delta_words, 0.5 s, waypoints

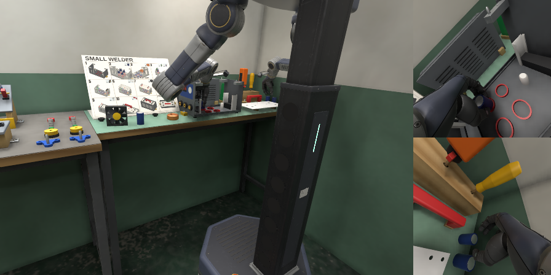R 444 213 1579, 35 93 12, -32 0 95, 42, tips 15 18 124, 23 76 125, 6 75 125, -10 40 66, -21 39 60. L -9 240 1217, 0 100 2, 31 2 -95, 21, tips 16 -28 123, 25 -63 125, 6 -65 123, -10 -43 56, -22 -42 51. Base. Camera 1104, 2 34 94, 100 -5 0

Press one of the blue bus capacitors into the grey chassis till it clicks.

R left 1 away 1 tipaway 0 open 1t500500500i500500500m500500500r500500499l500500500 L right 1 down 4 tipnear 1 open 7t500505500i500496500m500496500r500500500l500500500 B500500500
